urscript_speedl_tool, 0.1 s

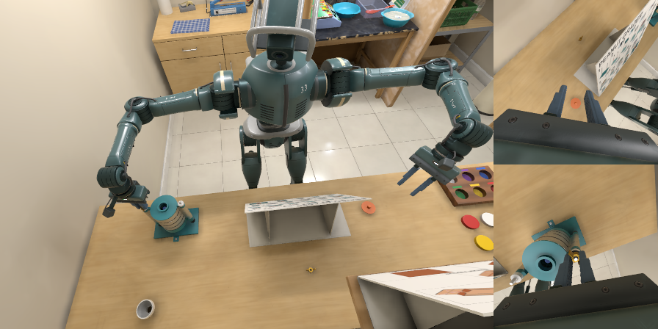R -432 776 357, -1 100 1, -100 -1 8, 14. L 463 663 347, -41 87 -26, -56 -1 83, 34. Base. Camera 983, -5 83 56, 100 6 0

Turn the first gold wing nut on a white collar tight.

speedl(in_tool([0.000, 0.000, 0.000, 0.00, -0.01, 0.05]), a=5) # right
rq_move(255) # right
speedl(in_tool([0.000, 0.000, 0.000, 0.00, 0.00, 0.00]), a=5) # left
rq_move(176) # left
set_base([0.000, 0.000, 0.00])
